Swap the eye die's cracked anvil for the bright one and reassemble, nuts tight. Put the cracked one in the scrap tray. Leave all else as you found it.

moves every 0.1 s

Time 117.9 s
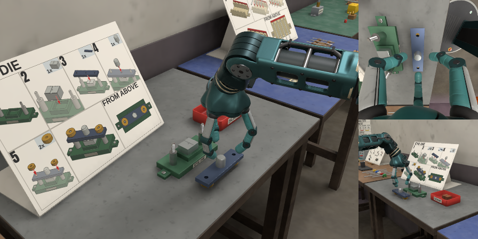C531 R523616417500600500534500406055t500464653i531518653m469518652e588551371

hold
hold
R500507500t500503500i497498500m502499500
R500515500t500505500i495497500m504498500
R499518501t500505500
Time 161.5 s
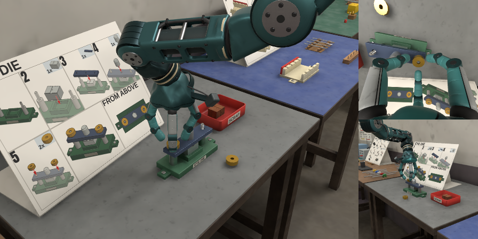C531 R497615421500600500417500443042t500471652i525514652m474515652e540536390

R502493500500478500500
R506486501501486501500
R517487503500487501500
R528492504500484500500
R537497506500482500500
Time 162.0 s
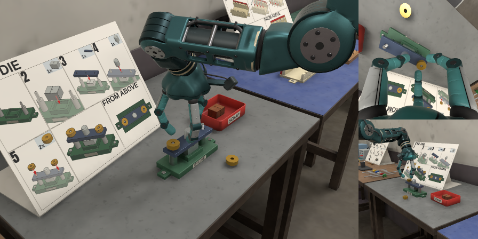C531 R505610423500600500440500420042t500471652i525514652m474515652e553544385

R542500506500482500500
R543502506500482500500
R542505506500482500500
R540514505501483500500
R534522504501485500500
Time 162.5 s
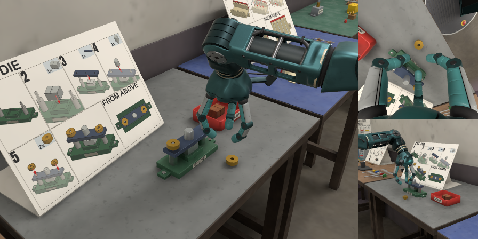C531 R528614426500600500469500405042t500471652i525514652m474515652e578551377

R521527503500491500500
R509527501
R502517500
R500505500501500500500
hold
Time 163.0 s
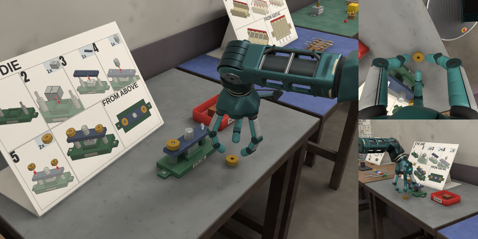C531 R532623427500600500474500403042t500471652i525514652m474515652e582551375

hold
hold
R500500500
hold
hold
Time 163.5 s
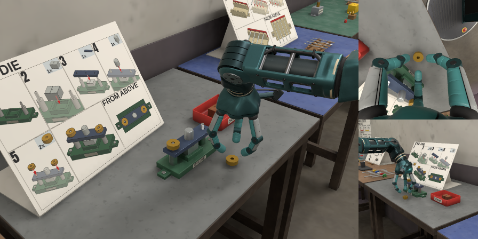C531 R532622426500600500474500403042t500471652i525514652m474515652e582551375

hold
R499507500
R499514500
R498517500
R498516500
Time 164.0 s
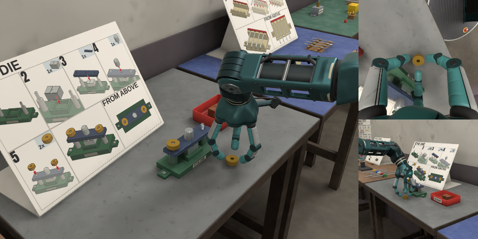C531 R531628426500600500474500403042t500471652i525514652m474515652e580551376

R499513500
R500509500
R500504500
hold
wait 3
Rt500505500i496498500m504498500
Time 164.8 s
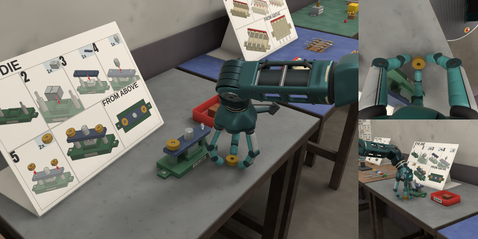C531 R531632426500600500474500403042t500471652i525514652m474515652e579551377

Rt500510500i491495500m509495500
Rt500503499i496498499m504498499
Rt500514494i482490491m518489491
Rt500503500i501500500m502499500
Rt500501500i498499500m502499500
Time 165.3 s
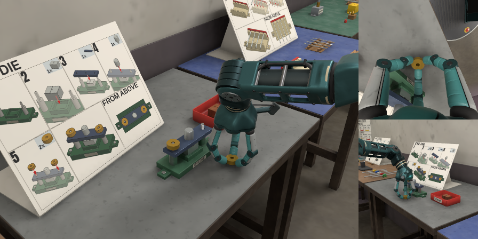C531 R531632426500600500474500403025t500479651i518510650m482510651e579551377

Rt500513494i482489490m518490490
Rt500526484i466480474m533481474
Rt500531479i462478467m538478467
Rt500530480i463479468m537479469
R500496500500498500500t500530481i464479469m536479470
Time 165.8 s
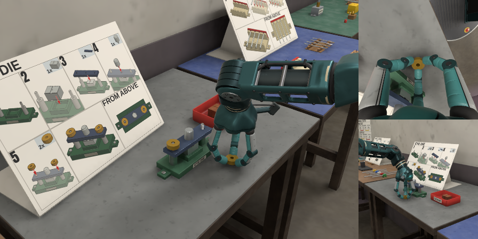C531 R531632426500600500474500403022t500480650i516510650m483510650e579551377

R500490500500494500500t500529482
R501483500500489500500
R500476500500486500500
R499472501500483500500
R499472502500482500500
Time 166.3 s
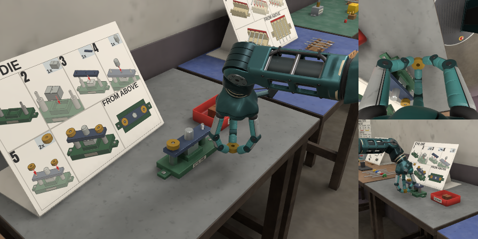C531 R531621427500600500495500400022t500481650i517510650m483510650e584551373

R496475504500482500500
R492479507500482500500
R489484510500482500500
R485489513500482500500
R482493516500482500500
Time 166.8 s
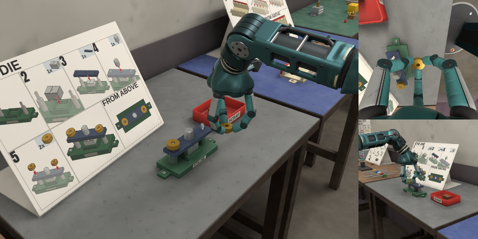C531 R526611431500600500529500404022t500481650i517510650m483510650e584551374

R480496518500482500500
R479497519500482500500
R480498519500484500500
R484501516500487501500
R489505510500491501500
